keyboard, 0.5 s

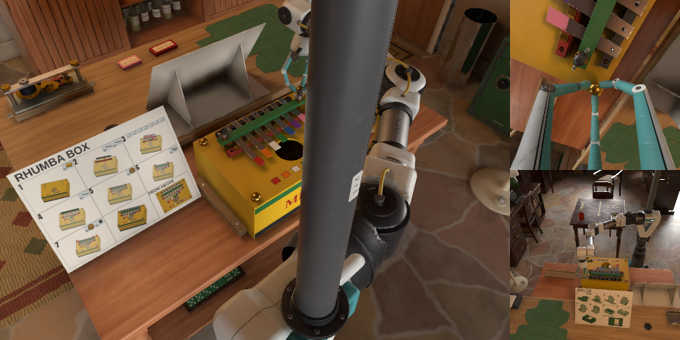R 151 823 1066, 0 100 0, -55 0 83, 20, tips 0 -15 199, 13 8 199, -16 9 199. Base. Camera 1759, 0 76 66, 100 0 0

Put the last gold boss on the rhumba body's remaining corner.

> a1 f13 s1 x15
